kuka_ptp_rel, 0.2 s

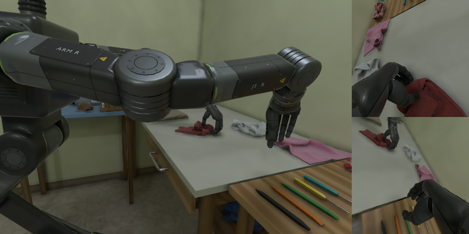R joints 80 20 -54 38 84 -73 -48, 675 -180 942, 0 0 -100, 53 85 0, 37, tips 15 21 124, 21 73 125, 4 73 125, -12 73 122, -28 75 109. L joints 93 27 -120 49 122 -48 -31, 629 249 822, -19 18 -96, -72 65 26, 35, tips 15 -22 125, 21 -72 125, 4 -71 125, -13 -72 122, -28 -73 109. Torso joints 280. Base. Camera 341 -663 1139, 13 96 -26, 99 -12 4

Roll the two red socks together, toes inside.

R: GRIP(37.1)
L: GRIP(26.0)
L: SET_thumb({thumb_x -0.1, thumb_y -1.7, thumb_z -0.1})
L: SET_index({index_x 0.0, index_y 3.0, index_z 0.0})
L: SET_middle({middle_x 0.0, middle_y 2.8, middle_z -0.5})
L: SET_ring({ring_x 0.0, ring_y 3.8, ring_z 0.0})
L: SET_little({little_x -0.1, little_y 3.8, little_z 0.0})
